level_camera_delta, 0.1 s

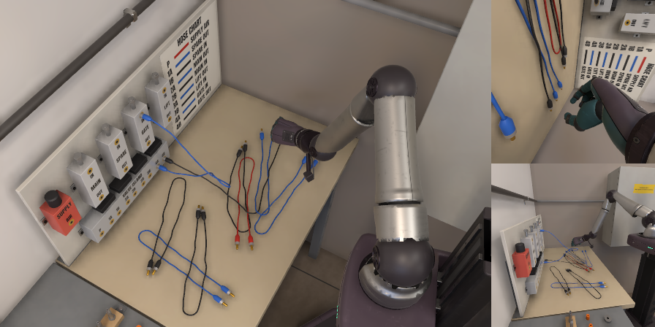R 121 1208 1020, 11 60 80, -99 0 14, 12, tips 15 28 124, 15 66 125, 7 43 74, -10 40 66, -21 39 60. Base. Camera 1280, 0 80 59, 100 0 0

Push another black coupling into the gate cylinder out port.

R553502513498524500501t500500500i500500500m500500500r500500499l501500500
